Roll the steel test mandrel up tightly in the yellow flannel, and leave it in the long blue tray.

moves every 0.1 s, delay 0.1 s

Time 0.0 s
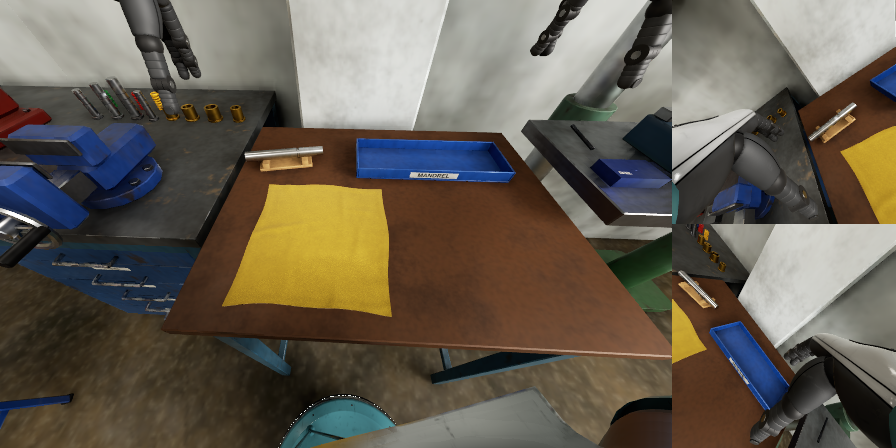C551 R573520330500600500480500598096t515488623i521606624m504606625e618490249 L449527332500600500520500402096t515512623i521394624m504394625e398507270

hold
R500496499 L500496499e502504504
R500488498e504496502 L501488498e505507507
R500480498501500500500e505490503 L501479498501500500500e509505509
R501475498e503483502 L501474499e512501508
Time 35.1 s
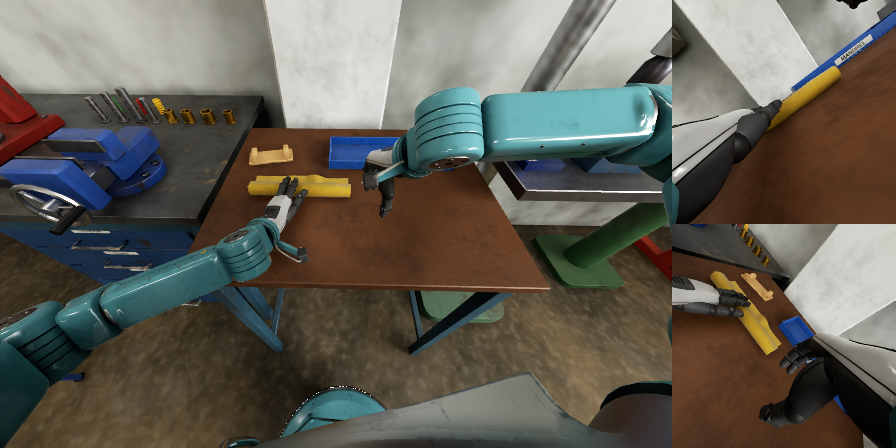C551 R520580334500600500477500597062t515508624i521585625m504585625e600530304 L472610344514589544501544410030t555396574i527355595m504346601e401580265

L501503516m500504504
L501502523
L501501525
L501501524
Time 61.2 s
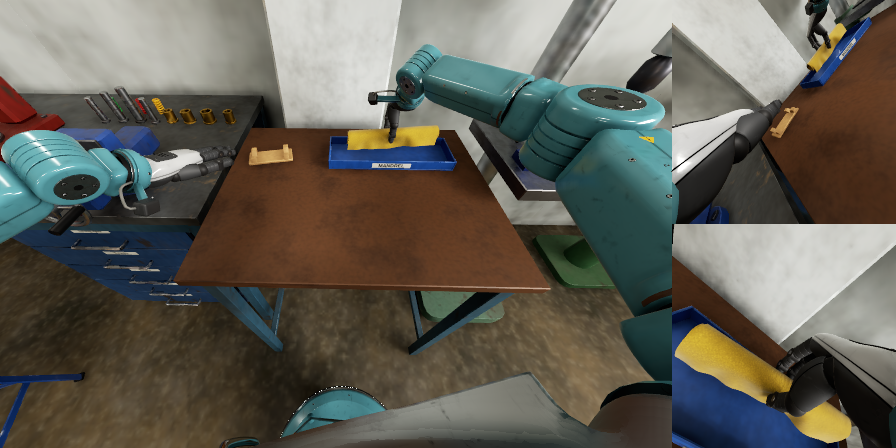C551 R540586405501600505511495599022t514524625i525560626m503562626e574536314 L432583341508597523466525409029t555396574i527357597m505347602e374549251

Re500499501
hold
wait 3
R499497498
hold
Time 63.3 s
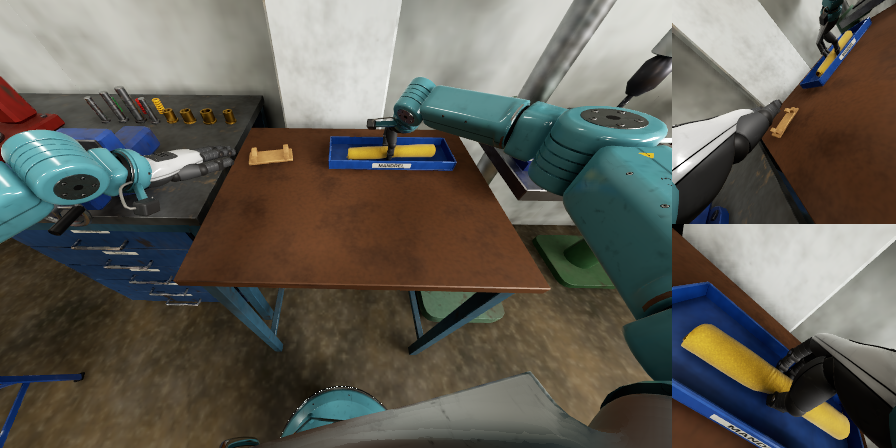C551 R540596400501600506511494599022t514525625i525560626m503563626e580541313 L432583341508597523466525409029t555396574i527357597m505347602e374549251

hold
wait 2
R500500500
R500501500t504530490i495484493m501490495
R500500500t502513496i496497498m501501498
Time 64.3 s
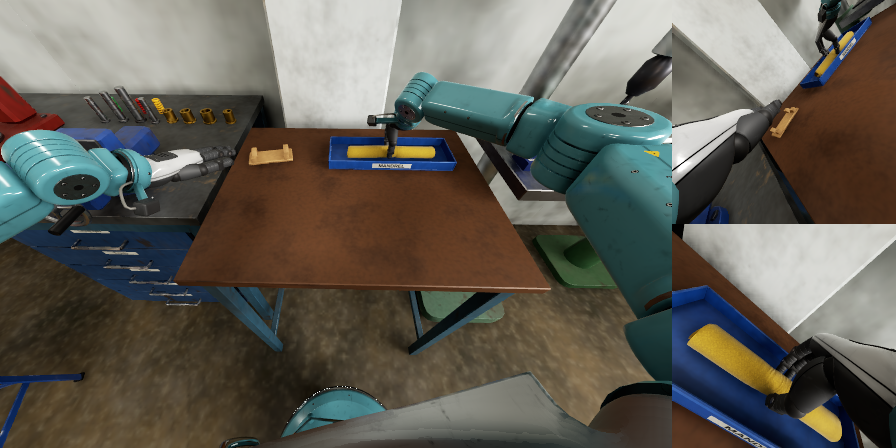C551 R540591399501600506511494599039t515520624i521574625m504574625e581538313 L432583341508597523466525409029t555396574i527357597m505347602e374549251

R499462485500499500500t500498500i500502500m500501500e514480495
R498468469501499500500e526484490
R498477456501498500500i500498500e532486486
R498484449501498500500
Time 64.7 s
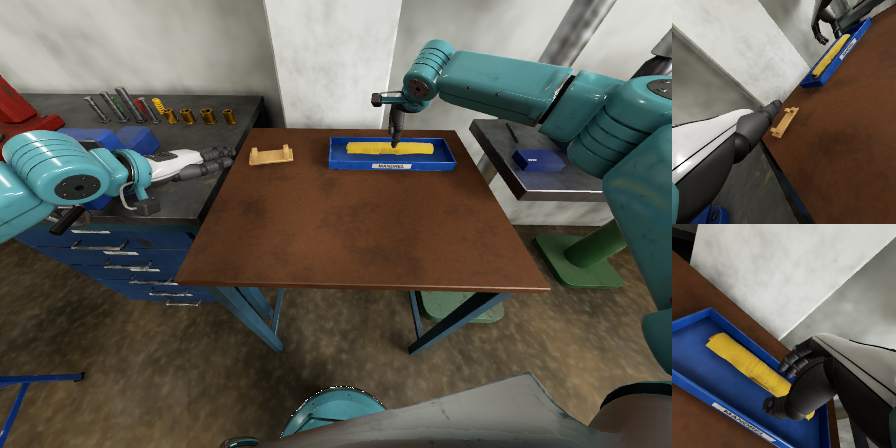C551 R539578388501600508509492599043t515518624i521576625m504576625e590531309 L432583341508597523466525409029t555396574i527357597m505347602e374549251

R498485448501498500500i500499500
R497487451
R497488458500499499500
R498492467500499499500
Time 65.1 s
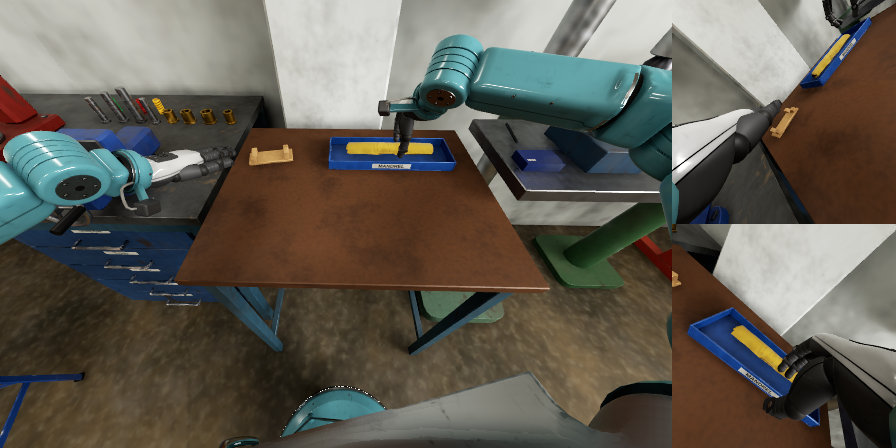C551 R538573370501600510507490599043t515518624i521575625m504576625e599530304 L432583341508597523466525409029t555396574i527357597m505347602e374549251

R499495477500499500500
R500497488
hold
hold
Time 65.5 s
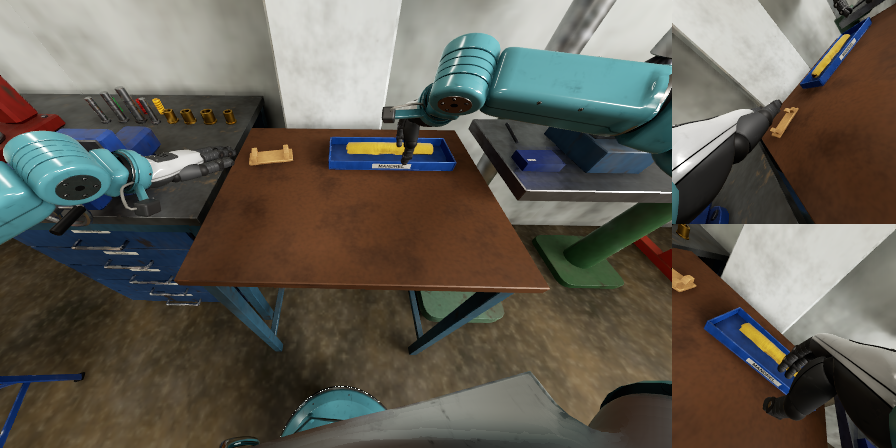C551 R538571362501599510506490599043t515518624i521575625m504576625e603529301 L432583341508597523466525409029t555396574i527357597m505347602e374549251

hold
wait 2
R499501501
hold
hold
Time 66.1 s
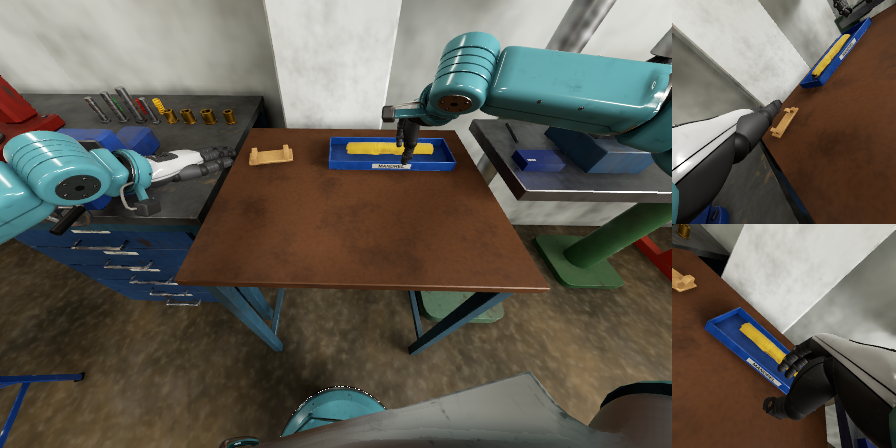C551 R538571362501600510506490599043t515518624i521575625m504576625e603529301 L432583341508597523466525409029t555396574i527357597m505347602e374549251

hold
hold
hold
hold
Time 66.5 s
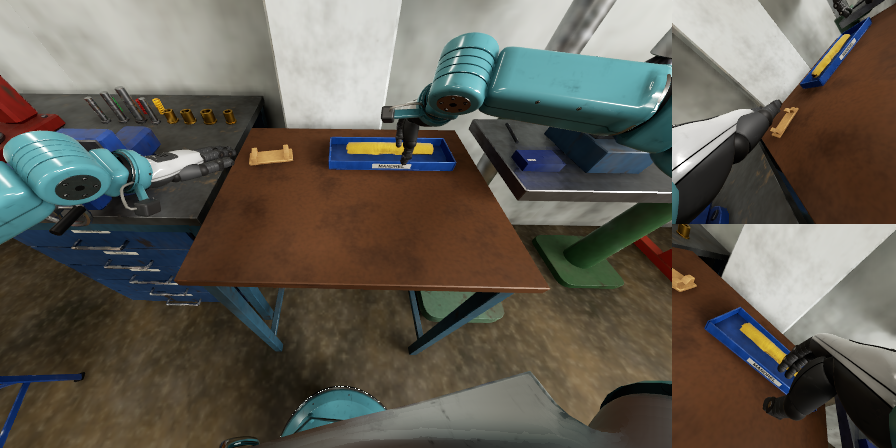C551 R538571362501600510506490599043t515518624i521575625m504576625e603529302 L432583341508597523466525409029t555396574i527357597m505347602e374549251

hold
hold
hold
hold
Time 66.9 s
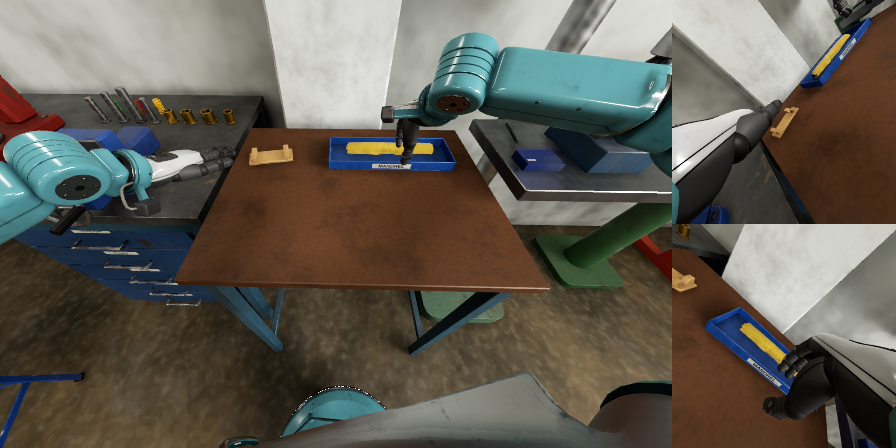C551 R538571362501600510506490599043t515518624i521575625m504576625e603529302 L432583341508597523466525409029t555396574i527357597m505347602e374549251

done
